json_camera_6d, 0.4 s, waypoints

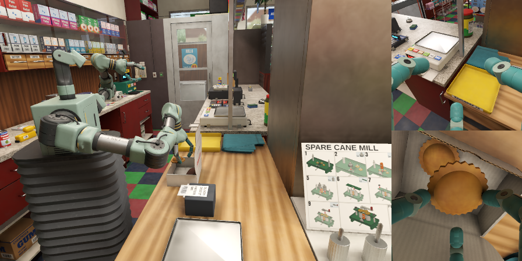R -67 132 1160, 19 92 35, 24 -39 89, 62, tips 0 -43 146, 36 22 147, -28 16 145. L -342 -366 1432, 89 14 43, 45 -18 -88, 74, tips 0 45 146, 39 -22 147, -39 -23 147. Base. Camera 582, -4 -95 -30
{"right": {"position": [-0.067, 0.132, 1.160], "rotation": [-0.952, 0.090, 0.293, 0.238, -0.386, 0.891], "gripper": 0.062, "thumb": [0.000, -0.043, 0.146], "index": [0.036, 0.022, 0.147], "middle": [-0.028, 0.016, 0.145]}, "left": {"position": [-0.342, -0.366, 1.432], "rotation": [0.047, -0.973, 0.226, 0.446, -0.182, -0.876], "gripper": 0.074, "thumb": [0.000, 0.045, 0.146], "index": [0.039, -0.022, 0.147], "middle": [-0.039, -0.023, 0.147]}, "base": [0.000, 0.000, 0.000]}

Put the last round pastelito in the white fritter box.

{"right": {"position": [-0.057, 0.123, 1.201], "rotation": [-0.950, 0.091, 0.299, 0.242, -0.393, 0.887], "gripper": 0.048, "thumb": [0.000, -0.037, 0.145], "index": [0.030, 0.014, 0.145], "middle": [-0.028, 0.016, 0.145]}, "left": {"position": [-0.342, -0.365, 1.432], "rotation": [0.051, -0.973, 0.224, 0.437, -0.180, -0.882], "gripper": 0.075, "thumb": [0.000, 0.046, 0.146], "index": [0.040, -0.022, 0.146], "middle": [-0.040, -0.023, 0.146]}, "base": [0.000, 0.000, 0.001]}
